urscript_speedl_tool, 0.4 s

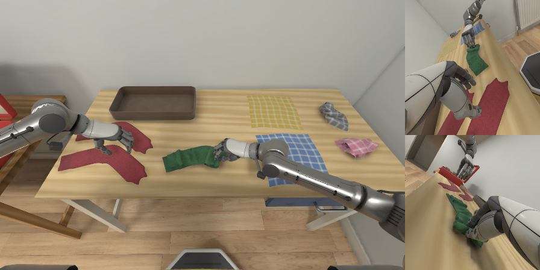R 70 622 393, -44 88 19, -81 -48 33, 2, tips 17 40 136, 26 59 137, 7 59 137, -12 52 132. L -315 534 366, -1 100 1, -96 -1 -28, 52, tips 13 -17 134, 25 -85 136, 7 -85 135, -12 -85 131. Base. Head 0 50. Camera 1467, 0 77 64, 100 0 0

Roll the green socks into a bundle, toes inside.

speedl(in_tool([0.003, 0.033, -0.024, 0.63, 0.04, -0.11]), a=5) # right
rq_move(255) # right
set_thumb([0.000, 0.000, 0.000]) # right
set_index([0.000, 0.000, 0.000]) # right
set_middle([0.000, 0.000, 0.000]) # right
set_ring([0.000, 0.000, 0.000]) # right
speedl(in_tool([0.000, 0.000, 0.000, 0.00, 0.00, 0.00]), a=5) # left
rq_move(128) # left
set_thumb([0.000, 0.000, 0.000]) # left
set_index([0.000, 0.000, 0.000]) # left
set_middle([0.000, 0.000, 0.000]) # left
set_ring([0.000, 0.000, 0.000]) # left
set_base([0.000, 0.000, 0.000])
set_head([0.00, 0.00])
